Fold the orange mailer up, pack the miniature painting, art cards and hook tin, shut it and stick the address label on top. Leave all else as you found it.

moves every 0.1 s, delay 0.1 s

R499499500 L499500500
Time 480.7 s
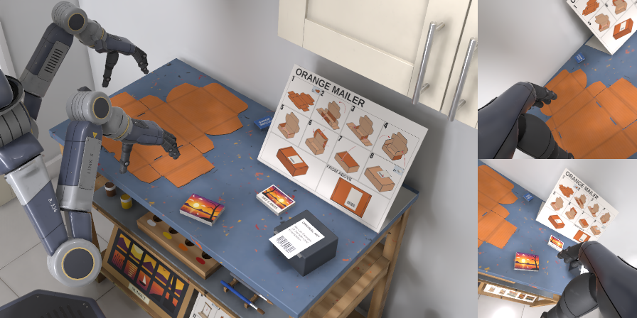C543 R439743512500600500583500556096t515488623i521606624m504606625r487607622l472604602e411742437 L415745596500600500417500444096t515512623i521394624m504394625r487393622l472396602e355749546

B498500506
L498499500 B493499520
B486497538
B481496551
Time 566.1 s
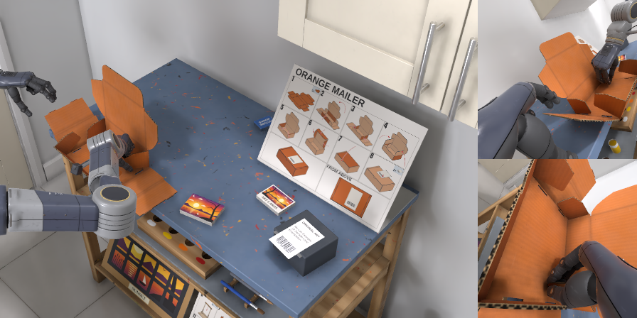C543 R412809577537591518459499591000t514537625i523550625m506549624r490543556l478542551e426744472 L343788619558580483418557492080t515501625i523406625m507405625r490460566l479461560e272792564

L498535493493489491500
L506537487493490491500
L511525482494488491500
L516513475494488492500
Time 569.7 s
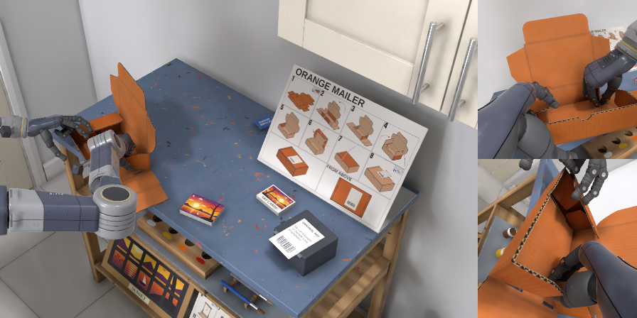C543 R412809577537591518459498591000t516537626i522552626m506549623r490543556l478542551e426744472 L373800588567572483433549445085t515500625i517411626m513390623r490460566l479461560e273802530

L496502486498493502500i509466489m491546496
L497502487499493502500i510467489
L497502488499494502500i511468490
L497503490498495502500i506492497m496527496
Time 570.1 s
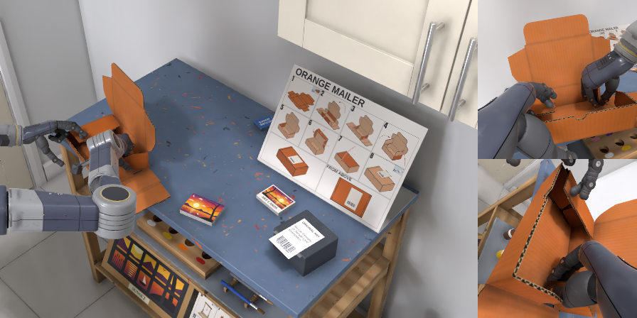C543 R411809577537591518459498591000t515537625i523552625m506549623r490543556l478542551e426744472 L371799582569572491440549437086t515500625i525384619m506415623r490460566l479461560e271802520

L499507492498495502500i498520508m498513499
Li496524509m499495503
Li497519505m500486504
Lm502479503
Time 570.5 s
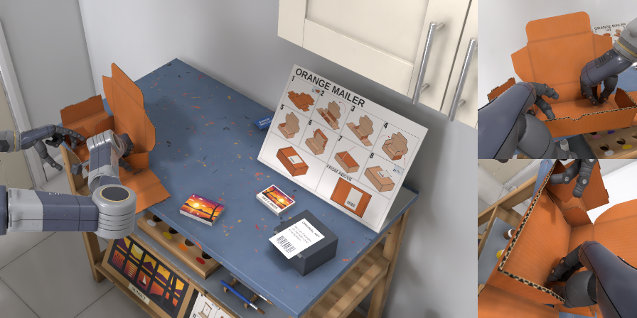C543 R411809577537591518459498591000t515537625i523552625m506549623r490543556l478542551e426744472 L371800580568573494443548433071t515500625i525400625m503428623r490460566l479461560e269802515

L500500500m503482502
Lm502488500
hold
L501498501t500497500i500506501m500505500
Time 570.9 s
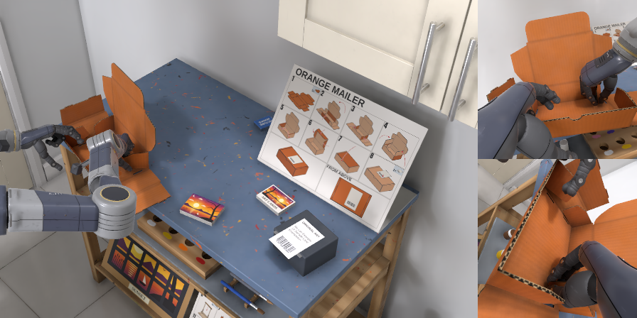C543 R411809577537591518459498591000t515537625i523552625m506549623r490543556l478542551e426744472 L370800580568573493442547433079t515500625i524406625m506407625r490460566l479461560e269802515

L502486503t500489500i500514500m500512500
L504474506500501501500t500489500m500512500
L507472510503507503500t500489500i500511500m500512500
L508477511505512505500t500490500m500505500
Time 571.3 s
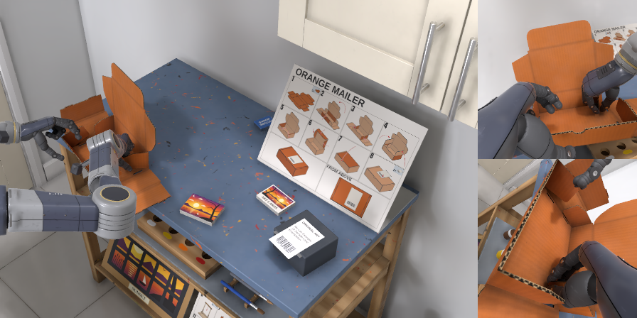C543 R411809577537591518459498591000t515537625i523552625m506549623r490543556l478542551e426744472 L372792581567574492441547435057t515491625i524419625m506418625r490460566l479461560e270802520

L507486510506515506500t500491500i500505500m500505500
L507494508507516506500t500499500i499502500e507495541
L507497507507516506500t501490498i499508499m500509498r500500498l500500498
L506498507507516506500t500498500i500502500m500501500r499500500l500501500
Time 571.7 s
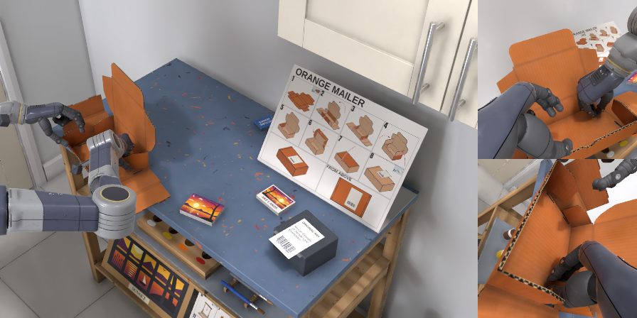C543 R411809577537591518459498591000t515537625i523552625m506549623r490543556l478542551e426744472 L375787585557581486424546455043t515483625i524424625m506424625r490460566l479461560e275801539

L506499506507517506500t501487498i500506499m500505499r500500498l500500499
L506499506507516506500t500503501i500498501m500497501r500500501l500500501
L507499506507516507500i500498500
L507499505507516507500
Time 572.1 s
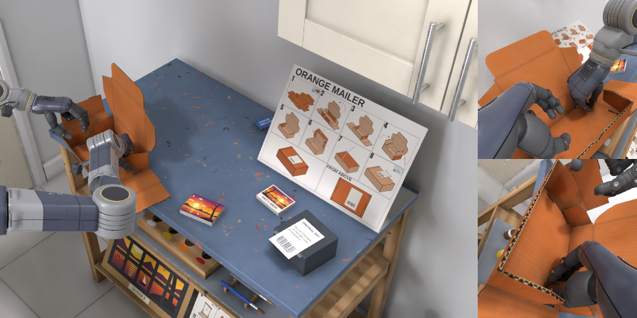C543 R411809577537591518459498591000t515537625i523552625m506549623r490543556l478542551e426744472 L377787588545587482411542481033t516476624i524428625m506428625r490460565l479461559e278797554

L507498505507516506500
L507499506507516506500
L506499506507516506500
L506499505507516506500
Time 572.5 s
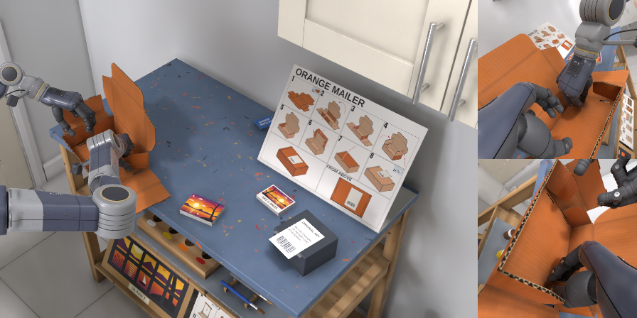C543 R411809577537591518459498591000t515537625i523552625m506549623r490543556l478542551e426744472 L379787590532593483406533509040t515480625i524426625m506426625r490460566l478461560e283789568

L507499505507516506500
L507499505507516507500
L507499506507515507500
L507499505507515506500
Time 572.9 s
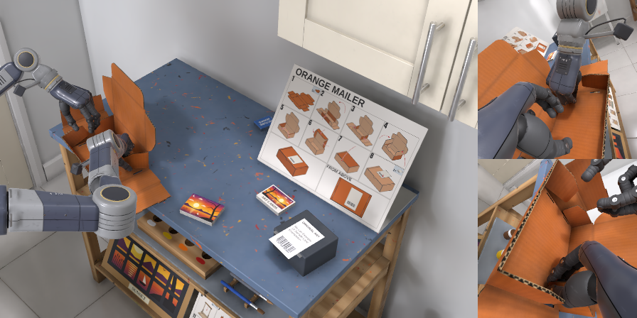C543 R411809577537591518459498591000t515537625i523552625m506549623r490543556l478542551e426744472 L382786593518597487409522535040t515481625i524426625m506426625r490460566l478461560e290779578

L507500505507516506500
L507501505507516506500
L507504505507516506500
L506510505506515506500
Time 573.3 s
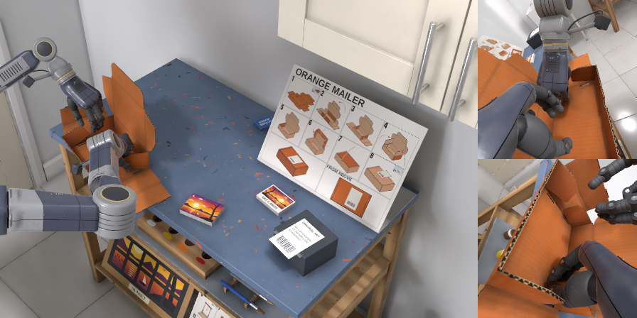C543 R411809577537591518459498591000t515537625i523552625m506549623r490543556l478542551e426744472 L384787595506600495419508558040t515481625i524426625m506426625r490460566l478461560e298768584

L506526505505511505500
L506541504504507503500
L504546503
L503542502500501500500
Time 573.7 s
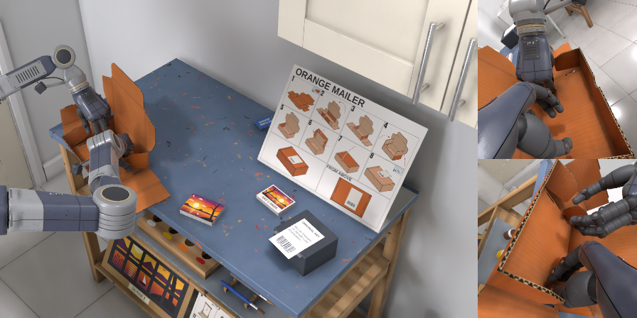C543 R411809577537591518459498591000t515537625i523552625m506549623r490543556l478542551e426744472 L387800597500600501428499570040t515481625i524426625m506426625r490460566l478461560e305764583

L502531501
L501519501
L501509501
Lt499500500
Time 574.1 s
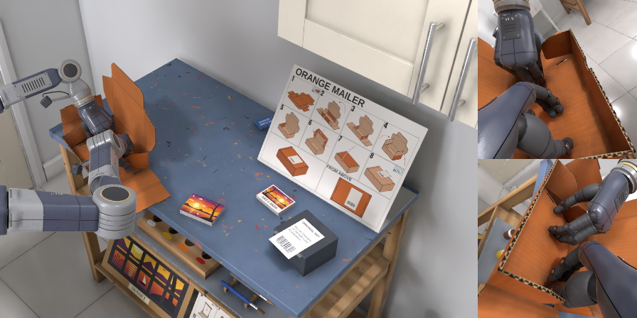C543 R411809577537591518459498591000t515537625i523552626m506549623r490543556l478542551e426744472 L388810598500600501429500570040t516481625i524426625m506426625r490460566l478461560e306767581

hold
Lt498499499
L499508500
R501512498498499500500 L498508499500498500500t497499500i500499501m501499501
R502512498498497500500 L497508498500497501500t498499500m501500500e491505501
R502513497498495500500 L495508496500495501500t499494500i500501500m500502500r500500499l500500499e489509500
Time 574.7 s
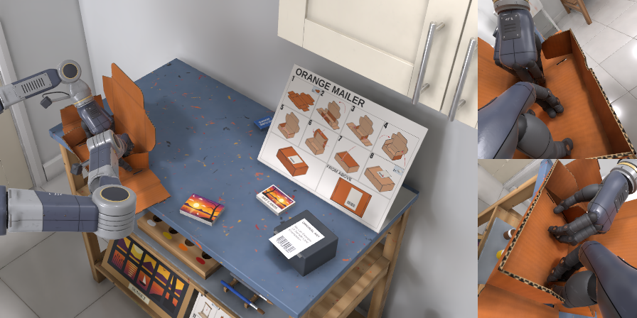C543 R411809577537591519459498591000t515537625i523552625m506549623r490543556l478542551e426744472 L388810597501600501428500569041t516482624i524427625m506426625r490460566l478461560e306767581

R502513497498493499500 L494508494500494501500t501490499i500503500m500504499r500500497l501500497
R502513497497493499500 L493508493500494501500t502492499i500502500m500503499
R502513497497493500500e500498502 L493508492499493501500t503495500i501501500m500501500r500500497
R502513497498493500500e500499502 L493508492499493502500t503500500i501499500m500498500r500500497l500500498
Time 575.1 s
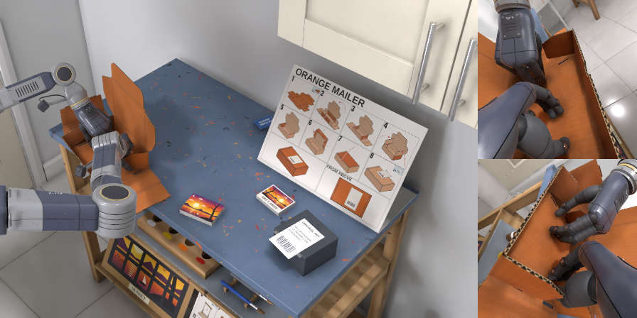C543 R411809577535591522451498587000t516537625i523552626m506549623r490543556l478542551e426743472 L386810596501600501422500563032t513477624i523429625m506429624r490460564l479461557e301771580

R502513497498493499500 L494507492500494502500t503502501i501497501m500498501r500499498l500499498
R502513498498494499500 L495507493500495501500t504503501l500499499
R501513498498495500500 L496507494499496501500t503503501m500498501r500500501l500500501
Lt502503501i501496501
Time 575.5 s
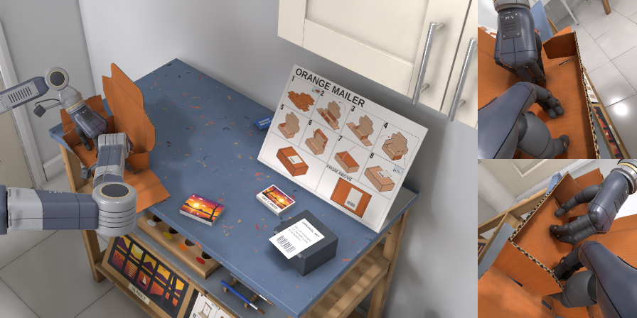C543 R412809577533591525443498582000t517537626i523553626m506548623r490543556l478542551e426742471 L385810593501600501417500556032t513476624i523430624m506428625r490459561l479460555e297775579

Lr500500502l500500502
Lt503503501
Lr500500502
L498507498l501501501
L497503498
L496499497
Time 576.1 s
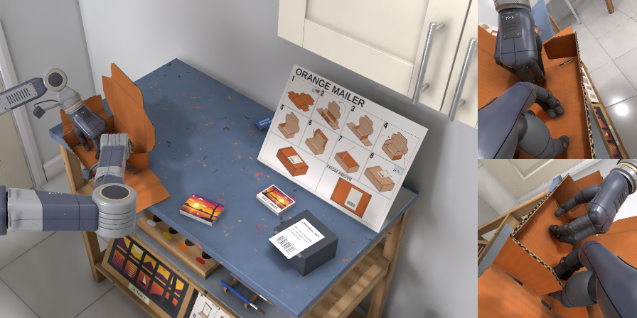C543 R412809577533591526442498581000t518537626i523553626m506548623r490543556l478542551e426742471 L384810593500600501416500554032t512476624i523430625m506428625r490459564l479460557e297776579

L491498494t502503500l500500501
L486499491t500502500i500498500m500499500r500500502l500500502
L487500490
L492500490l500500501
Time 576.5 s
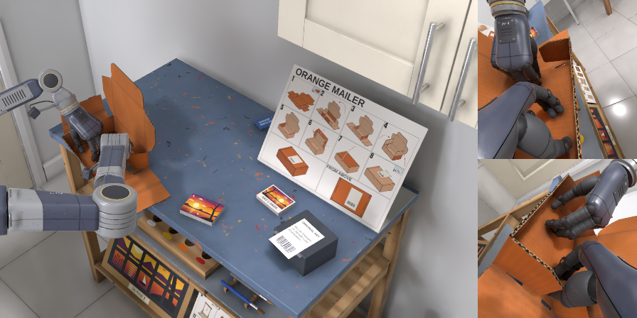C543 R412809577533591526442498581000t518537626i523553626m506548623r490543556l478542551e426742471 L380810590499600501416499554038t515480624i524426625m506426625r490460565l479461559e293778577

L495500490
L495501490t503501500
L495501489t505501500
L496501489t507501500
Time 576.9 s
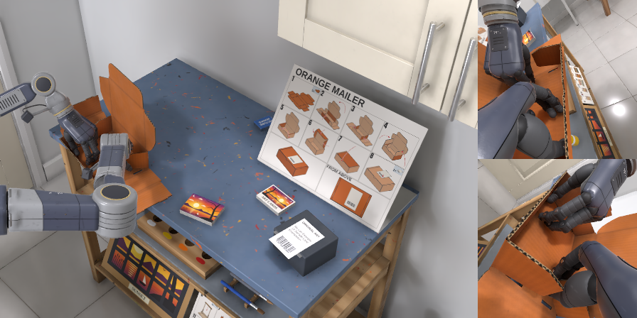C543 R411809577532591526442498581000t517537626i523553626m506548623r490543556l478542551e426742471 L378809587500600501416499554039t511480624i523426625m506426625r490460566l479461560e291781575

L496501490
L496501490t508501501
L497501493t509502501
Lt509502501
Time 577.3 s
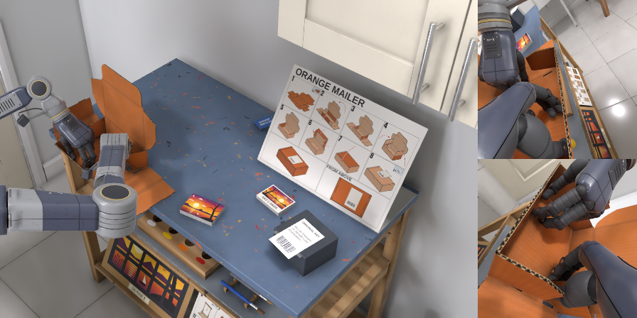C543 R411809577532591526441498581000t517537625i523552626m506549623r490543556l478542551e426742471 L376809582500600501416499554039t511480624i523426625m506426625r490460566l479461560e289783574

Lt509502501
Lt510503501
L499499499t510507501i500496500m500496500
L500488499t511518500i500488500m500488500
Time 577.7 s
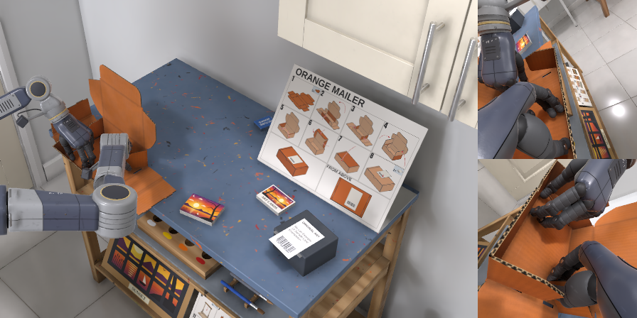C543 R411809577532591526441498581000t517537625i523552626m506549623r490543556l478542551e426742471 L376809582500600501416499554039t512479624i523425625m506426625r490460566l479461560e289784573

L501474500t511529499i500480500m500480500e503489510
L502461502t509533496i500479500m500477500e507483515
L501454505500498500500t500521497e509480516
L498455510497495498500t493505499e504485513
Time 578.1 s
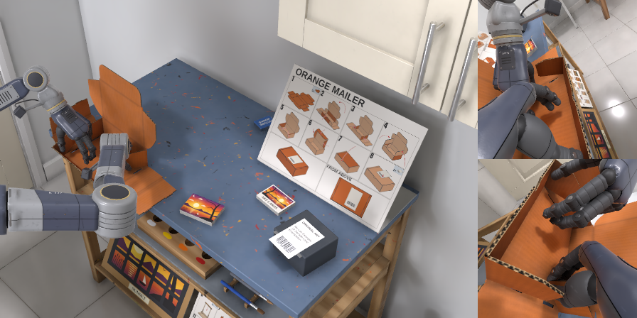C543 R411809577532591526441498581000t516537625i523552626m506549623r490543556l478542551e426742471 L376799582500600501416499554085t524506624i524406626m506406626r490460566l479461560e290779577

L492462516494492495500t491495502i500497500e496492509
L487473520492489493500m500499500e488500503
L485483521491487492500
L484488521491487492500
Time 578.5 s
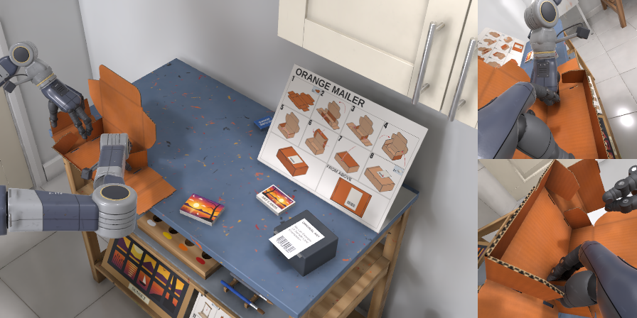C543 R411809577532591526441498581000t516537625i523552626m506549623r490543556l478542551e426742471 L373782588507600494410509544096t516510624i524398625m506398625r490460566l479461560e289775581

L484490521491487492500
L484493520491486492500
L483496519492486492500
L481500518493487492500
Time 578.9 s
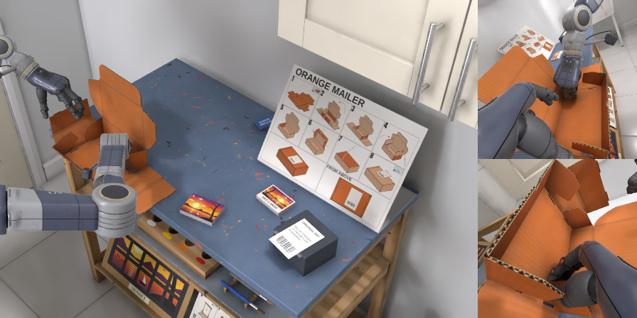C543 R411809577532591526441498581000t516537625i523552626m506549623r490543556l478542551e426742471 L367777595520597484406524525096t515509624i524398626m506398626r490460566l479461560e282780578

L479504516493487491500
L478508514493487490500
L478512513494487490500
L477515512494487491500
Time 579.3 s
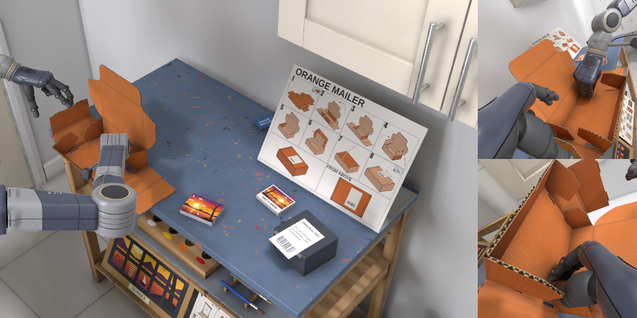C543 R411809577532591526441498581000t516537625i523552626m506549623r490543556l478542551e426742471 L357778603539589479408540499096t515509624i524398626m506398626r490460566l479461560e275788569

L476516511494487491500
L477517510494487490500
L480518509494487490500
L488521505494486491500
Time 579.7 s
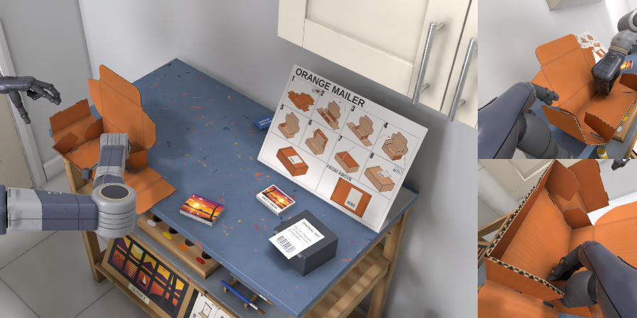C543 R411809577532591526441498581000t516537625i523552626m506549623r490543556l478542551e426742471 L347784608556580480418552477096t515509624i524398626m506398626r490460566l479461560e271796555

L497524500493486492500
L508526493492487493500
L516524487492487493500
L519513484494488495500
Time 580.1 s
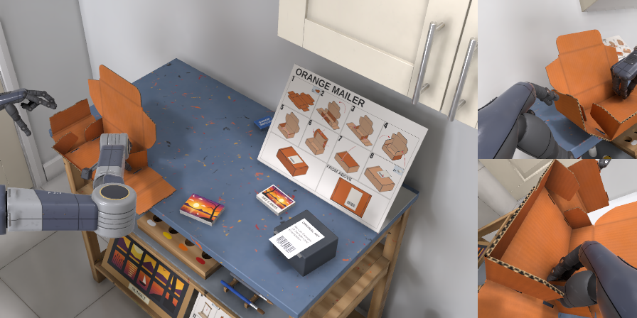C543 R411809577532591526441498581000t516537625i523552626m506549623r490543556l478542551e426742471 L346794609570570485432558455096t515509624i524398626m506398626r490460566l479461560e272801538

L518500483495490497500
L518495482496491497500
L518495482496492497500
L517496484497493497500
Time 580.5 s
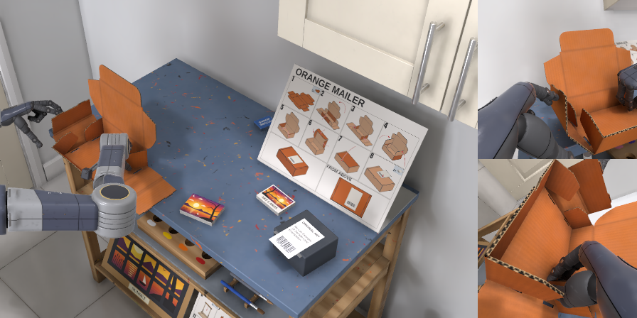C543 R411809577532591526441498581000t516537625i523552626m506549623r490543556l478542551e426742471 L354795601576564492445558440096t515509624i523398626m506398626r490460566l479461560e273803524

L517497486497494497500
L516498487498495497500
L515498487498496497500
L509499493499497498500
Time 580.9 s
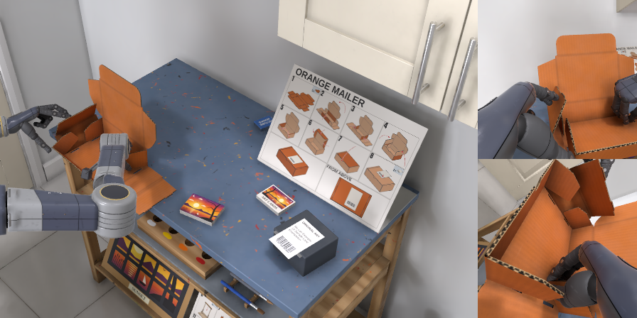C543 R411809577532591526441498581000t516537625i523552626m506549623r490543556l478542551e426742471 L361794595580560497454558433096t515509624i523398626m506398626r490460566l479461560e271802516

L504501498
Li501500499
hold
hold
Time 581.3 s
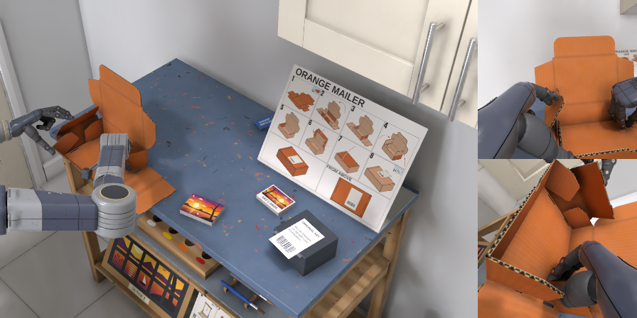C543 R411809577532591526441498581000t516537625i523552626m506549623r490543556l478542551e426742471 L363793593581559499457558431096t515509624i523398625m506398626r490460566l479461560e271802515

hold
L501501501i500501501
hold
L501501501i500500501
